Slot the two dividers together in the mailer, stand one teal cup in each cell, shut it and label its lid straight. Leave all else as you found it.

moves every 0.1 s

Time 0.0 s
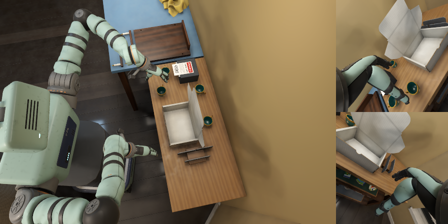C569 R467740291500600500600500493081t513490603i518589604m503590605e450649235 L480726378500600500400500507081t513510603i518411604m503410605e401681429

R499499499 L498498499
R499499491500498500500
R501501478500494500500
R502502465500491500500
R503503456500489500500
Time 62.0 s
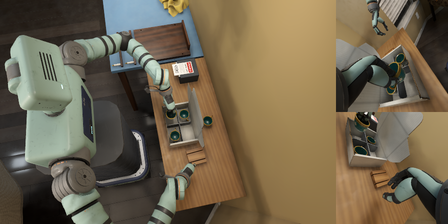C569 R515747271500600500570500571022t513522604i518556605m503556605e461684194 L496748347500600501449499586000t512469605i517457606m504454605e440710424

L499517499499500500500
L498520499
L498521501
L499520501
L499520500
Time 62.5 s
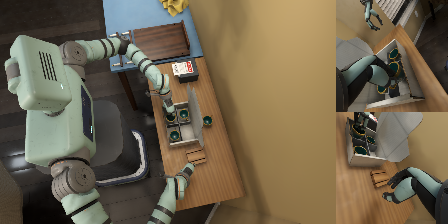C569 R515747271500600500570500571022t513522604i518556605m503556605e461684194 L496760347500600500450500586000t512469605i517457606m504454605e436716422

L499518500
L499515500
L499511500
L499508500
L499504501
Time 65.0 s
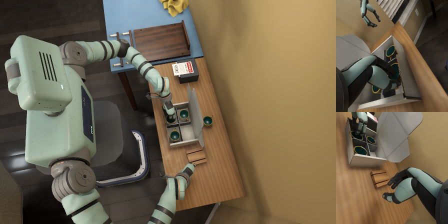C569 R515747271500600500570500571022t513522604i518556605m503556605e461684194 L496764347500600500449500586016t512475604i517446606m504447605e435718420

L499468502t500499500e506488506
L498465509500498500500
L497466518500495500500
L496471531500491500500
L494477543500489501500
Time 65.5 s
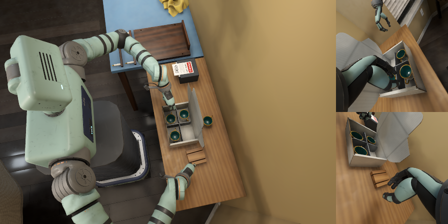C569 R515747271499600500570500571022t513522604i518556605m503556605e461684194 L495747355500600500442500581015t512475604i517447605m504447605e434709429

L493479549500488500500
L493479550500487500500
L493480549500486500500
L494480549500486500500e470476519
L494480549500487501500
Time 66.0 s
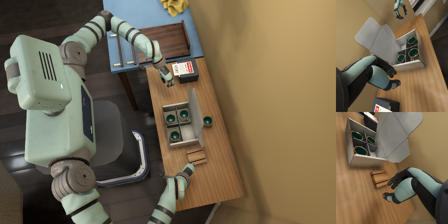C569 R515747271500600500570500571022t513522604i518556605m503556605e461684194 L492736382500600500423500564015t512475604i517447605m504447605e418695443

L494480549500487501500
L494480549501487500500
L493480547501487500500
L494483539501489500500
L496488528500493500500
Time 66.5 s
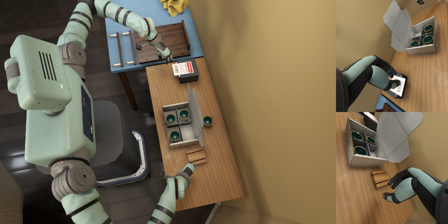C569 R515747271500600500570500571022t513522604i518556605m503556605e461684194 L490726408500600500410500544015t512475604i517447605m504447605e403678449

L498493515500496500500
hold
hold
hold
hold
hold
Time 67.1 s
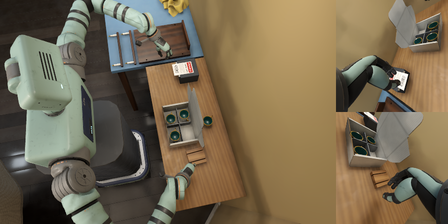C569 R515747271500600500570500571022t513522604i518556605m503556605e461684195 L489725412500600500409500541015t512475604i517447605m504447605e401675449

B502501495
B506502480
B512504464
B515505454
B514505456
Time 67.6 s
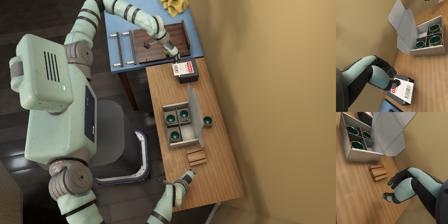C569 R514747262500600500577500564022t513522604i518556605m503556605e454684191 L502725404500600500413500550015t512475604i517447605m504447605e418676450

B510503468
hold
hold
hold
hold
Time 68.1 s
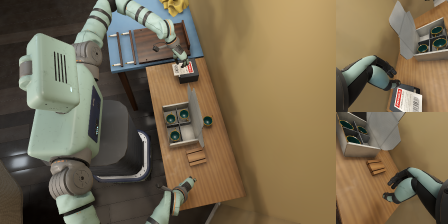C569 R513747257500600500580500560022t513522604i518556605m503556605e449684189 L509724399500600500416500555015t512475604i517447605m504447605e428675450

hold
hold
hold
hold
hold
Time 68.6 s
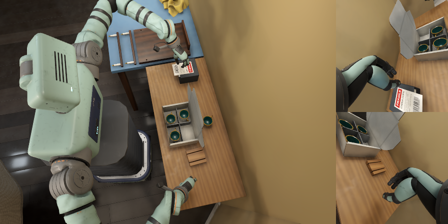C569 R514747257499600500580500560022t513522604i518556605m503556605e449684189 L510725400500600500416500555015t512475604i517447605m504447605e428675450

hold
L509505491500505501500
L521511482499510502500
L529515475499513502500
L532517470500515502500
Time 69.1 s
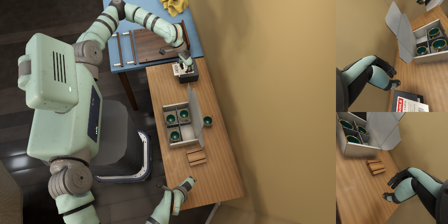C569 R514747257500600500580500560022t513522604i518556605m503556605e449684189 L518729393497600499424498565015t512475604i517447605m504447605e439686446

L532518467500517502500
L531517467499517501500
L530517468499517500500
L531518468499517500500
L531518467499517499500
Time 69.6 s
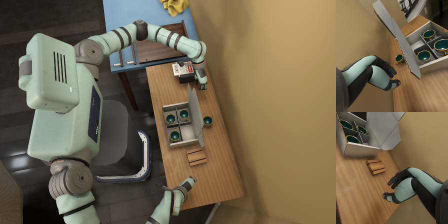C569 R514747257500600500580500560022t513522604i518556605m503556605e449684189 L536740374493600499449497586015t512475604i517447605m504447605e463699427

L529518466499516498500
L525520466499516498500
L520522465500517497500
L510525463500516496500
L501527464500514496500
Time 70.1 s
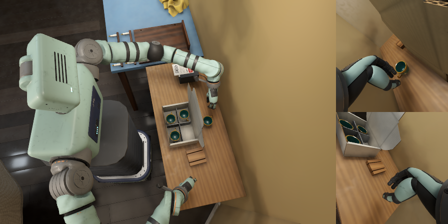C569 R514747257499600500580500560022t513522604i518556605m503556605e449684189 L548753354496600499479500598015t512475604i517447605m504447605e478703400

L497524471500512497500
L496518479500509497500
L496509489
hold
hold
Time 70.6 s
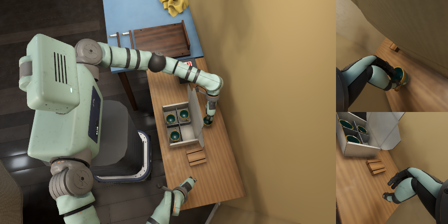C569 R514747257500600500580500560022t513522604i518556605m503556605e449684189 L547761344500600500493500600015t512475604i517447605m504447605e480706390

L499498501500500500500
hold
hold
L499506502
L499514503
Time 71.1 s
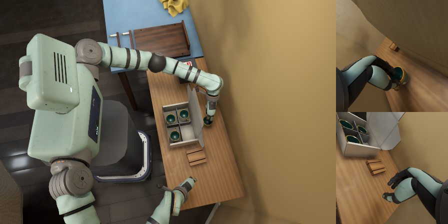C569 R514747257500600500580500560022t513522604i518556605m503556605e449684189 L547763344500600500493500600015t512475604i517447605m504447605e480706389

L499517502
L498515501501500499500
L498508501
hold
hold
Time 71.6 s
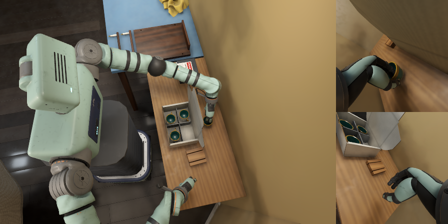C569 R514747257500600500580500560022t513522604i518556605m503556605e449684189 L547770345500600501493499600015t512475604i517447605m504447605e480707386

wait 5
L498497501
hold
hold
hold
Lt500496500i501505500m500505500
hold
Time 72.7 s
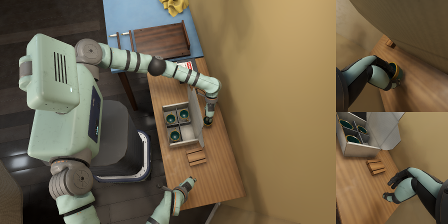C569 R514747257500600500580500560022t513522604i518556605m503556605e449684189 L547769345500600501493499600014t512474604i517448605m504447605e480707386

Lt500496500i500505500m500505500
Lt500496500i500505500m500505500
Lt500496500i500505500m500505500
Lt500496500i500506500m500505500
Lt500499500m500503500
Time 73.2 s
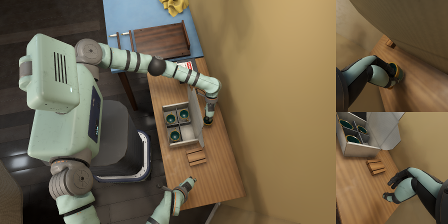C569 R514747257500600500580500560022t513522604i518556605m503556605e449684189 L547769345500600501493499600002t513469605i518455606m504455606e480707386

Lt501495498i499503498m500501499
Lt501490496i499505497m500502498
Lt501487495i499506497m500503498
L498492500i500505497m500503498
L498479500499500500500t502486495i500506497m500505498
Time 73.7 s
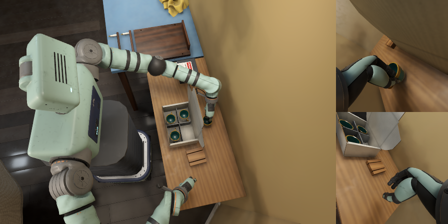C569 R514747257500600500580500560022t513522604i518556605m503556605e449684189 L547768345500600501493499600000t512468604i517458605m504455605e480707387

L499470500
L499466499499501499500t502487496
L499463498498503497500
L500460496498504495500
L501456493498505494500
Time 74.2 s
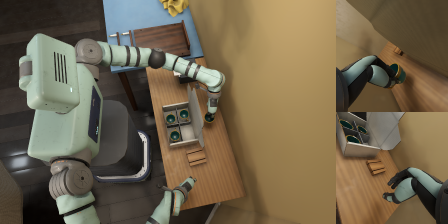C569 R514747257500600500580500560022t513522604i518556605m503556605e449684189 L548750343505600498496502600000t512469604i518459605m504455605e480703395

L502451492497506493500
L502447492497506492500
L501446492497507492500e508477505
L502446492497507492500
L502447492497507492500
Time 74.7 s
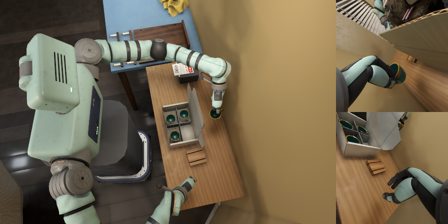C569 R514747257500600500580500560022t513522604i518556605m503556605e449684189 L550722338519598492509507599000t512469604i518459605m504455605e483692399

L498449489497505493500
L492451483496503494500
L483459477495500497500
L473473470495496500500
L466488466495492503500
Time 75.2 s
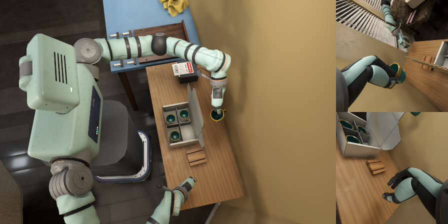C569 R514747257500600500580500560022t513522604i518556605m503556605e449684189 L545700328527595485513512598000t512469604i518459605m504455605e485685400

L462499465495489505500
L461508467496488507500
L461514469496487508500
L465520476496486508500t503486495i499504497
L472527487498484508500
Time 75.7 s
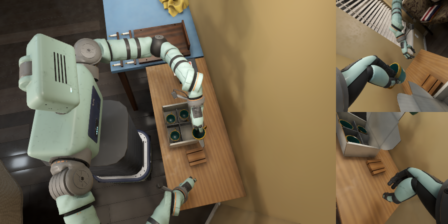C569 R514747257500600500580500560022t513522604i518556605m503556605e449684189 L523705309519597484486519597000t512469604i518459605m504455605e483691401

L480534500500484508500
L487540511501484508500
L493543519503484507500e485524511
L497544524504484507500e484523511
L499545525504485507500e484521511
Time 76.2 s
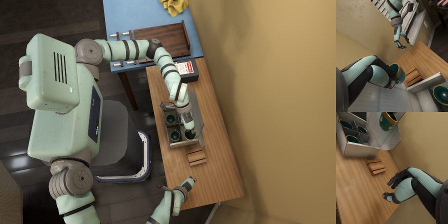C569 R514747257500600500580500560022t513522604i518556605m503556605e449684189 L517725314510599491457513590000t512469604i517458605m504456605e476703406

L500545525504485506500e484519509
L500539523504486505500e485516507
L499530519504489505500e488513504
L499519512502493503500e493508502
L499508505501497501500
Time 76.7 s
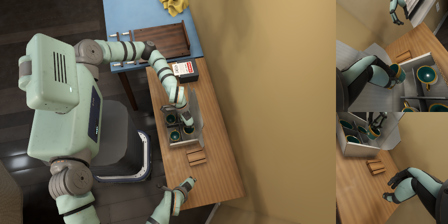C569 R514747257500600500580500560022t513522604i518556605m503556605e449684189 L517747326500600499435501576000t512469605i517458605m504456605e469711410

hold
hold
hold
L499507500
L500516500
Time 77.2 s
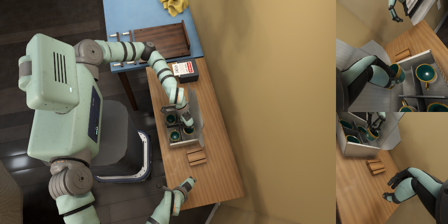C569 R514747257500600500580500560022t513522604i518556605m503556605e449684189 L517751326500600500435500576000t512469605i517458605m504456605e468712410

L499520501
L499520501
L499520500500501499500
L499519500
L499517501500500500500
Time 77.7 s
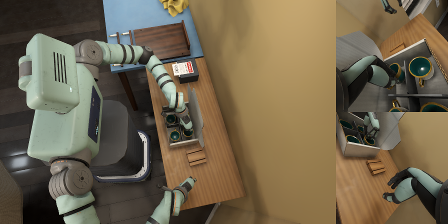C569 R514747257500600500580500560022t513522604i518556605m503556605e449684189 L517763326500600500435500576000t512469605i517458605m504456605e465717408

L499515501
L499512501
L499508501
L499503501
hold
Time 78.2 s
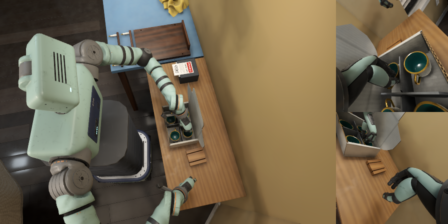C569 R514747257500600500580500560022t513522604i518556605m503556605e449684189 L517768326500600500435500576000t512469605i517458605m504456605e463720407

L499499500
hold
Lt502489496i500502499m500503498
Lt501496499i500501500m500501500
L499500501t500501500i500499500m500499500
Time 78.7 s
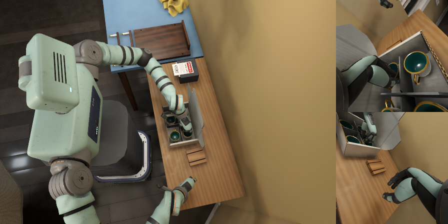C569 R514747257500600500580500560022t513522604i518556605m503556605e449684189 L517768326500600500435500576000t512470605i517458605m504456605e463720407

Lt500501500i500498501m500498500
L499500500t500501500m500498500
L499499500t500501500i500496501m500497500
Lt500505499i500492500m500494500
L499497501t501507499i500486499m500493500
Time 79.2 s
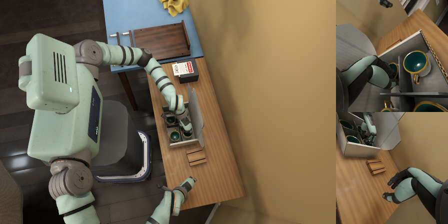C569 R514747257500600500580500560022t513522604i518556605m503556605e449684189 L517768326500600500435500576006t512473605i517455606m504452605e463720407

L499495501t501504500i500488500
L500489501t501500500i501495500
L500482501500499500500t500498500
L499473500
L498466501
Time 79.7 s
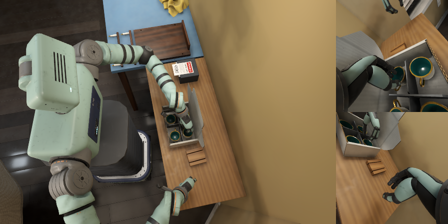C569 R514747257500600500580500560022t513522604i518556605m503556605e449684189 L517759326500600500435500576016t513475604i518447606m504447605e465717408

L496463508500499499500
L494462517500498499500
L490464528500497498500
L486467538500495497500
L486468542500494498500
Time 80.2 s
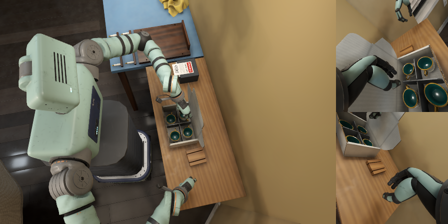C569 R514747257500600500580500560022t513522604i518556605m503556605e449684189 L513740340505600500430503571016t513475604i518447606m504447605e463707421

L488468542500494499500
L490467542500495501500
L493467542500495503500
L496466542500494503500e479467526
L497466543500493503500
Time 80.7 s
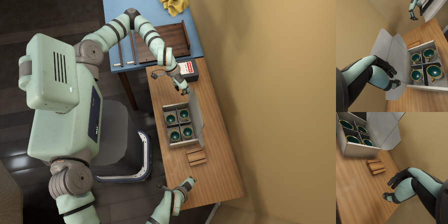C569 R514747257499600500580500560022t513522604i518556605m503556605e449684189 L509722363502600500422502563016t513475604i518447606m504447605e452690439

L500466543500493502500
L502467541500494501500
L502472534500495501500
L502479525500495501500
L501488514
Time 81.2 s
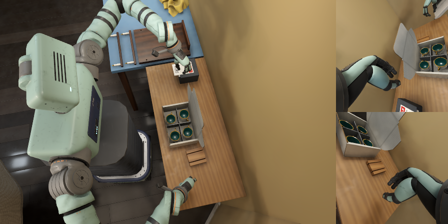C569 R514747257500600500580500560022t513522604i518556605m503556605e449684189 L510707382500600500416500555016t513475604i518447606m504447605e440673447

hold
hold
hold
hold
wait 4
L499499500 B499499505
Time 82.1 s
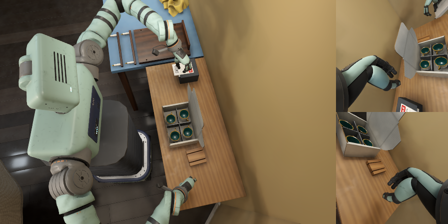C569 R514747257500600500580500560022t513522604i518556605m503556605e449684189 L510707382500600500416500554016t513475604i518447606m504447605e440672447

B497498519
B495496536
B493494546
B493494545
B495496534
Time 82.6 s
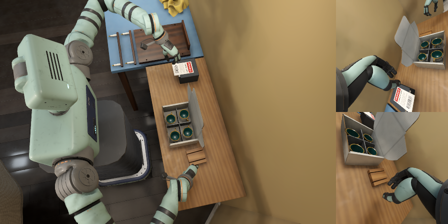C569 R518747269500600500572500570022t513522604i518556605m503556605e462684194 L498707393500600500410500543016t513475604i518447606m504447605e420672448

B497498517
hold
hold
hold
hold
